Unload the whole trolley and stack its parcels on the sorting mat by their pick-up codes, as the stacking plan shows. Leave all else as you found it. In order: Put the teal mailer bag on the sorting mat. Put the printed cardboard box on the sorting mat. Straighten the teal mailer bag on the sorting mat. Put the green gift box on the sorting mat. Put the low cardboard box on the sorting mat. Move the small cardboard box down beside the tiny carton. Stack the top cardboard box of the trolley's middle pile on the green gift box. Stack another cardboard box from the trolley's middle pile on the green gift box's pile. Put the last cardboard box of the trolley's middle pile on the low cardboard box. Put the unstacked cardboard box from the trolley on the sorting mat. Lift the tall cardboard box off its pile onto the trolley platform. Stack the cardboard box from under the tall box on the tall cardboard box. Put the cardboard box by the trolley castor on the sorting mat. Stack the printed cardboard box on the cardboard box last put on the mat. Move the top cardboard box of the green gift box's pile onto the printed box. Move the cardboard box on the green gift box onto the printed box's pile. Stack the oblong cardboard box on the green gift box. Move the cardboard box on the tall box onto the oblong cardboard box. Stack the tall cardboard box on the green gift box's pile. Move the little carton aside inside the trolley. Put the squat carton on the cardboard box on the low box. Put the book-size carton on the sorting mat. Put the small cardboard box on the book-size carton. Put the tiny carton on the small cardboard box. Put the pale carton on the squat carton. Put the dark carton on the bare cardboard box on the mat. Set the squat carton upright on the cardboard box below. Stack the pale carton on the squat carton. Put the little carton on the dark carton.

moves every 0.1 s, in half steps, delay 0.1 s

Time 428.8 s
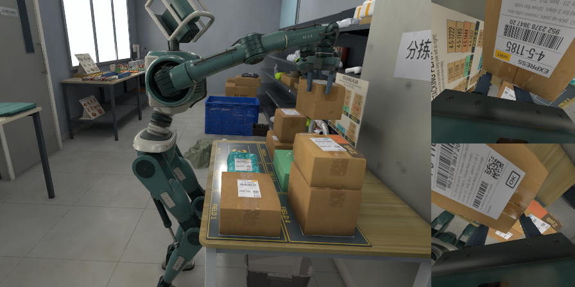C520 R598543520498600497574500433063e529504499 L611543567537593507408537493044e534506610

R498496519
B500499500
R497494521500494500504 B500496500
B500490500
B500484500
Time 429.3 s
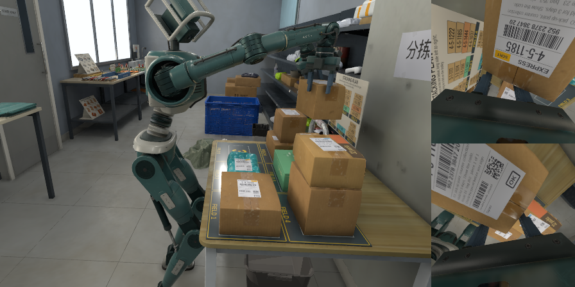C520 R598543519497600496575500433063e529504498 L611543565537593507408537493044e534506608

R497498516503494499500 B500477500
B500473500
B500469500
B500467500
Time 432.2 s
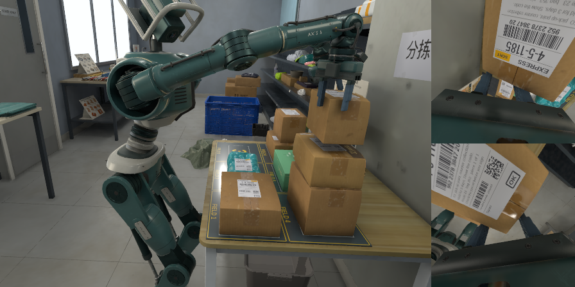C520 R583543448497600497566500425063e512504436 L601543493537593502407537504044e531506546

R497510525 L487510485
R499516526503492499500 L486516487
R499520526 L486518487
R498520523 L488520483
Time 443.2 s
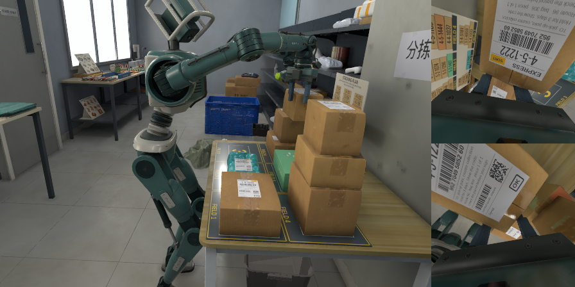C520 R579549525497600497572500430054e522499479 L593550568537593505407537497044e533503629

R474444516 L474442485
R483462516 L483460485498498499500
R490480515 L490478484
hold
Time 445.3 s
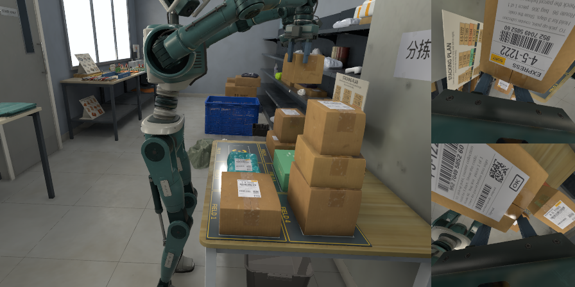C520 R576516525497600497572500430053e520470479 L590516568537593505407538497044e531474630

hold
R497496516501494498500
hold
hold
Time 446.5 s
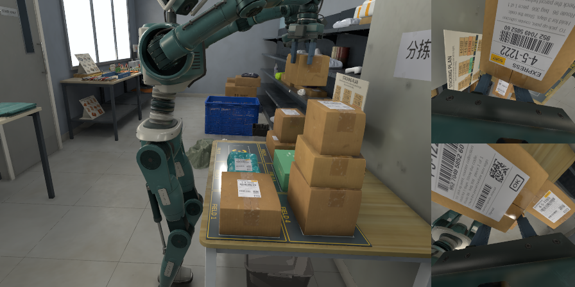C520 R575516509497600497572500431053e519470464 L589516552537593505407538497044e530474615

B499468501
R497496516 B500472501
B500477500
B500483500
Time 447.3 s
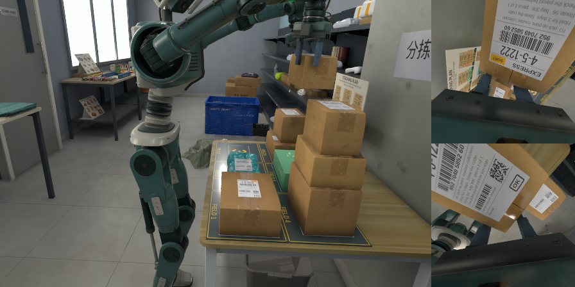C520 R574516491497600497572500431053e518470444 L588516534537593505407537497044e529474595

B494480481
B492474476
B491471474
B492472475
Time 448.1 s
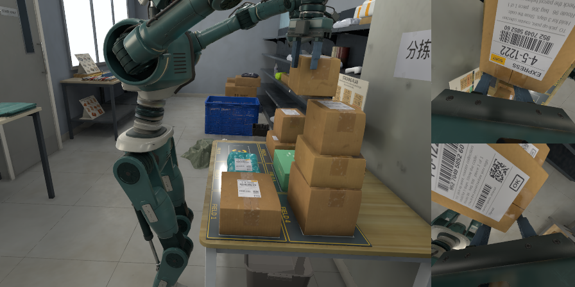C520 R562516457497600498563500423053e501470419 L580516498538593501408538508044e529474568

hold
hold
hold
hold
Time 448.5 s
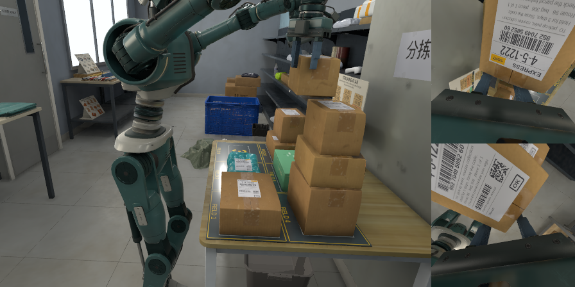C520 R562516458497600497563500423053e501470418 L581516499538593501408537508044e529474567

hold
hold
R509498513 L504498482
R521498508 L513498477498496499500
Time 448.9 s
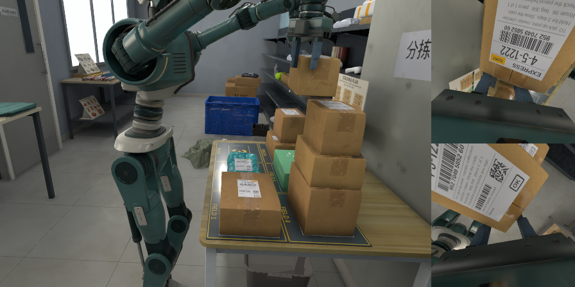C520 R562516458497600497563500423053e500470418 L581516499538593501408538508044e529474567

R538502500503492499500 L528502469
R554502495501490498500 L541502466500494500500
R563504493501490498505 L550504462500494500500
R563506493501492498500 L550508460498494499500
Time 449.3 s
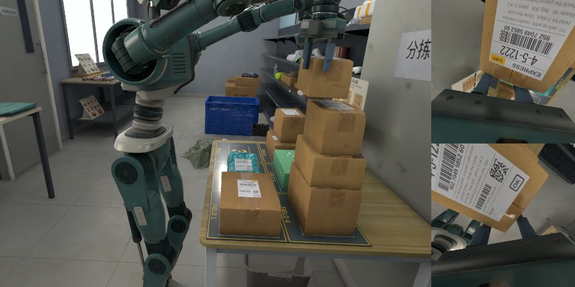C520 R573517453497600497566500425053e506474425 L591517495537593502407537506044e531477556

R555512496501492498500 L542512463498494499500
R543514503 L531516468
R526518510501494498500 L516518472
R513520515 L504520478
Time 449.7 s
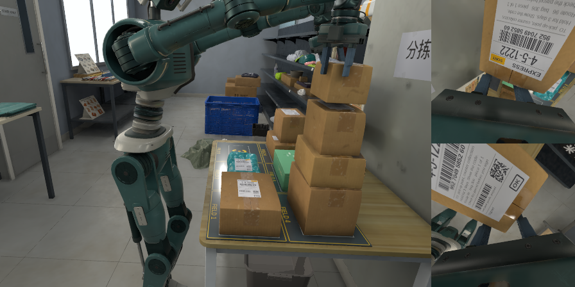C520 R582521449497600497567500426053e512480434 L599521491537593503407537504044e531482546

R505520518 L496520480498498499500
R499516520 L493516483
R499512520 L491510482
R499506520 L491506482
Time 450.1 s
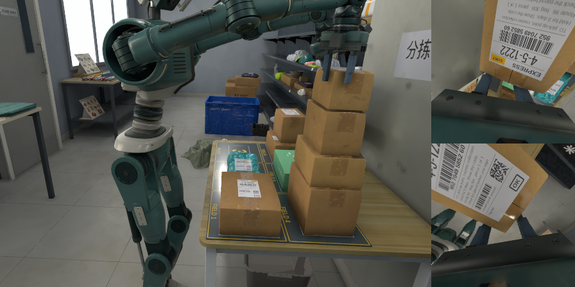C520 R583525449497600497567500426053e512482432 L600525491538593503407537504044e532484547

R499502520 L491502482
hold
hold
hold
R496500513502496501540e496492503 L493500488
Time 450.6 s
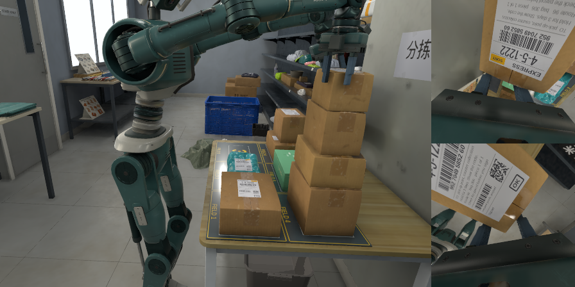C520 R583525449498600497567499426053e512482432 L600525491538592502408538503044e532485547

R491500509502496501540 L494500495
R487500498502496501539 L497498505e497490505
R485500486 L500498518
R484500479 L503500521
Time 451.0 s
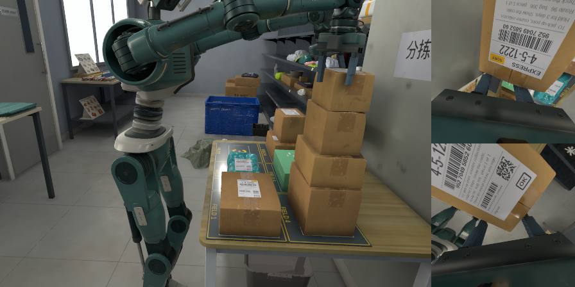C520 R581525449497600498569500427081e510480428 L599525491538593502407538503044e532483549

R488496483 L502498519
R493484492 L503484512
R497470496 L502468505
R498454499500502500500 L496452498
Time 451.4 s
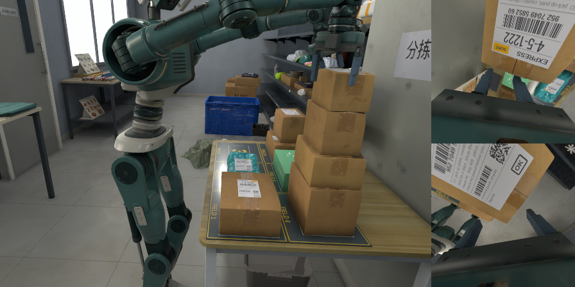C520 R579523446497600498569500427097e509478426 L600523495538593502407538503044e532482551

R497448496499504497500 L493440497
R490464489498510495500 L485444495
R485488481499516493500 L476458491
R479524470498524490500e467488440 L464480487
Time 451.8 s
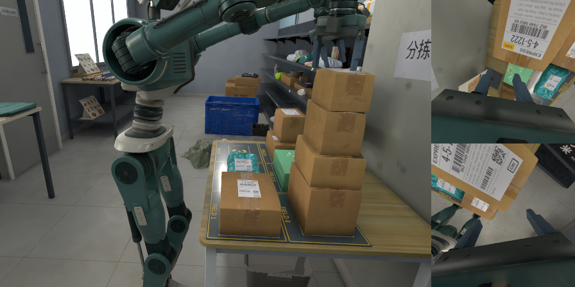C520 R577515444500600497565498424097e506475423 L597512494537593502407537503044e529477549

R474554465497530488500 L456498485
R470570466498532486500 L452508484e497484521
R469574463500534487500 L451512483e496486518
R468578460500534487500 L451516483e498492514
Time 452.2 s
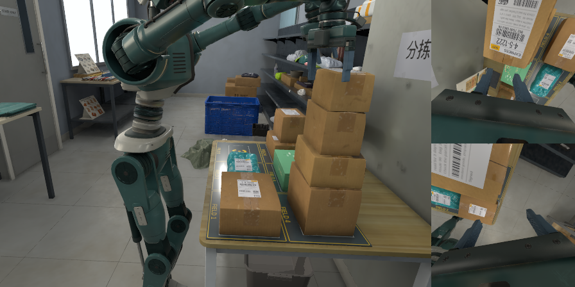C520 R572526437509599494546491412097e497476407 L588511491538593502407538503044e529474553

R469578463498534486500 L449516482e497492510
R469576463498534486500 L449514482
R469574463498534486500 L451514483
R469576463498534486500 L451514483
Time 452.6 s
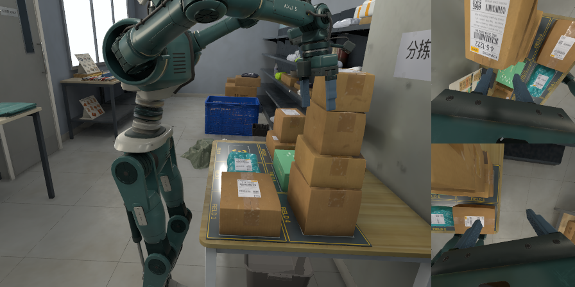C520 R565543428518598489520486403097e489480396 L576515487538593503407538503044e528472555

R470578461498534486500 L449514482
R468576460498534486500 L449514482
R470574461498534486500e477540469 L449514482
R467576462498534486500e479552470 L449514482
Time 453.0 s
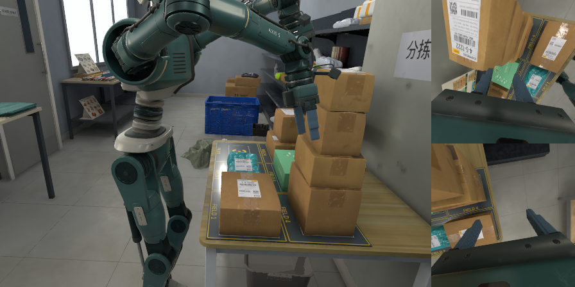C520 R559558421525595483496483401097e484485391 L567518484538593503407538503044e528472555

R468576460498534486500e478554472 L449514482
R468574460496534485500 L449514482
R468576460496534485500e481550480 L449514482e493490488
R470574461498534486500e480554482 L449516482e491490487
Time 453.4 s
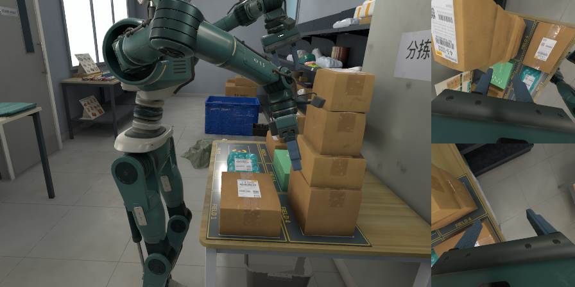C520 R552575412529592474469483406097e480496385 L555521480538593503407538503044e527471553

R468574460498534486500 L449516482
R468574460498534486500 L449514482
R466576459498536486500 L449514482
R468574460496534485500e486548493 L451514483
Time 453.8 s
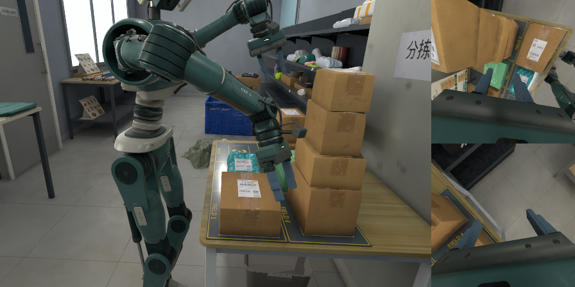C520 R544593402531588463442487420097e476509381 L543524476538593503407538503044e525469548

R466576459496534485500e488552497 L449514482e492494480
R466574459496534485500 L449514482
R465572461498534486500 L451514483
R470568466498530486500 L454514485
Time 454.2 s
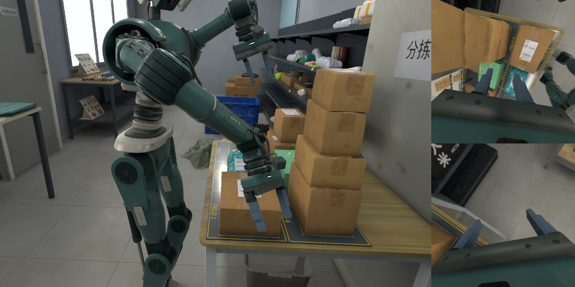C520 R537610393530583453422493438097e474519381 L531528472538593503407538503044e523468543

R475558470497526488500 L460510487
R480544477499520493500 L469508490
R487528485500514496500 L481506493
R495512493 L490502497
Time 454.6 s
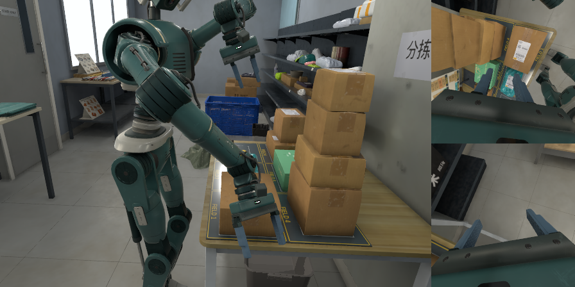C520 R532621388528580447412499452097e474525382 L524530469538593503407538503044e522468540

hold
L500500500
hold
hold
hold
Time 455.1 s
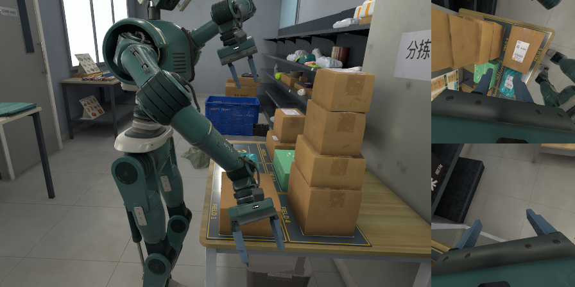C520 R531622387527580447411500454097e474526383 L523530469538593503407538503044e522468539

B499501499
B496502495
B491505490
B486507485
L497500501498500499500 B481510481
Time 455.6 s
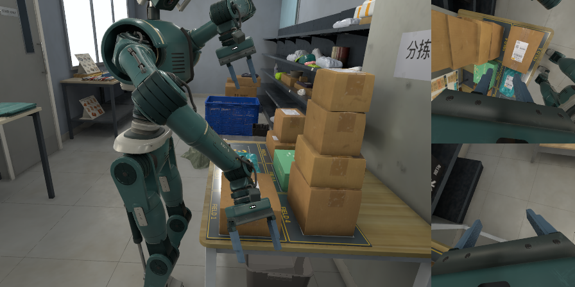C520 R528623387526580446410500456097e470525383 L521530469537593503407537504044e521468539

B476513475
B472515471
B468517466
R497500501 L497498501 B465520462
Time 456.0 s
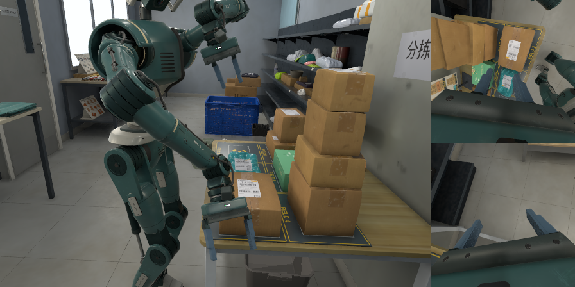C520 R510623388522580445407500462097e452525388 L509530470538593499408538511044e514468540

B461522457
B457524453
B453526449
B450529446
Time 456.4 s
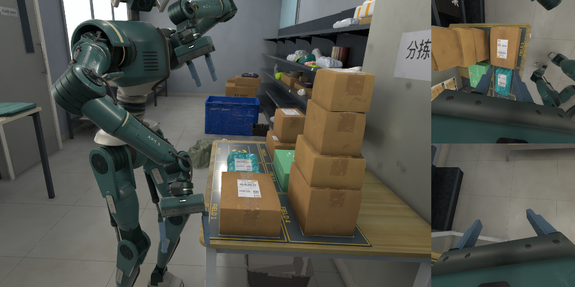C520 R474623393514580442403500476097e412526404 L485530474537593494411538524044e499468544

B448530444
R502498501498500499500 B446531441
B443533437
B441534436
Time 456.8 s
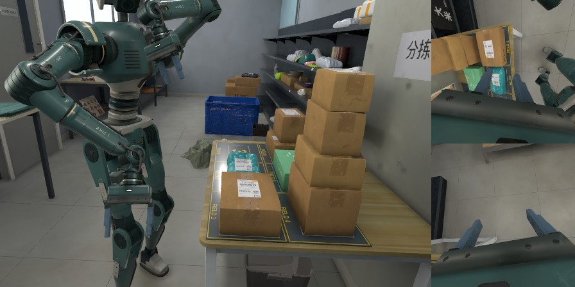C520 R438623404505580440400500491097e383526422 L462530483536593488415538537044e487468549

B440536434
B438537432
B437538430
B437537431
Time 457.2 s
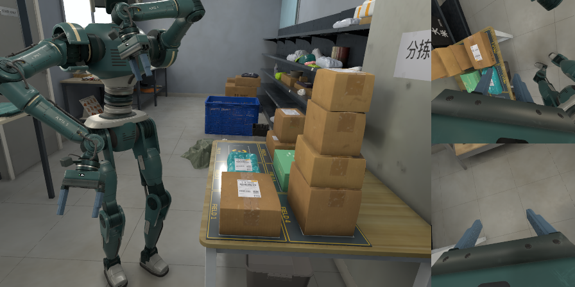C520 R394623427493580440401500512097e344526455 L433530499533593481425538554044e471468559

B436537430
B437537431
B437537431
B438537431
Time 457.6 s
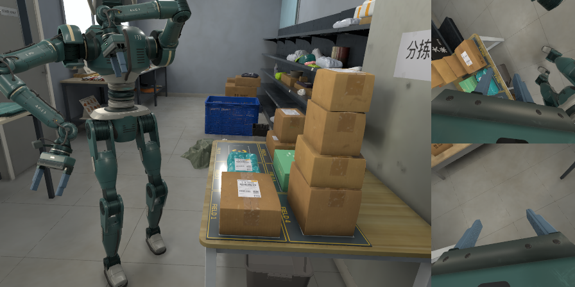C520 R349622465479580443406500535097e304526510 L404530526527593474439538570044e454468576

B439536433
B440535435
B442534436
B444532439
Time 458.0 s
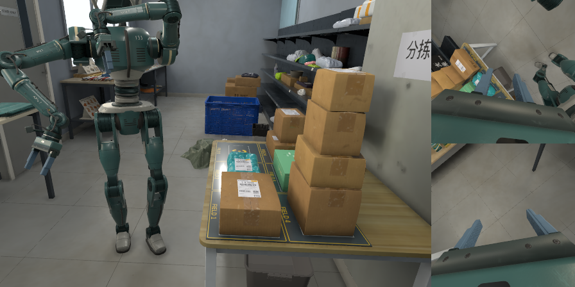C520 R319622505468580449415500553097e284526557 L385530553521593469455538581044e444468592

B446531441
B449529444
B452528448
B455526451
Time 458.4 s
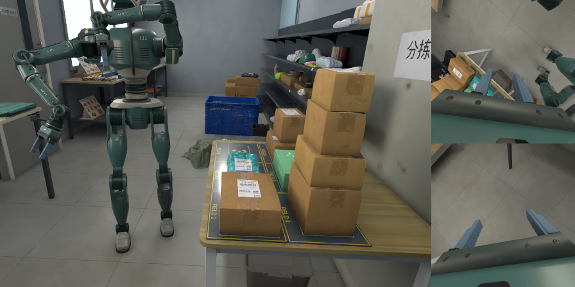C520 R299622544459580455426500567097e275526601 L373530580516592465470538588044e439468607

B459523455
B462521459
B465519463
B470516467
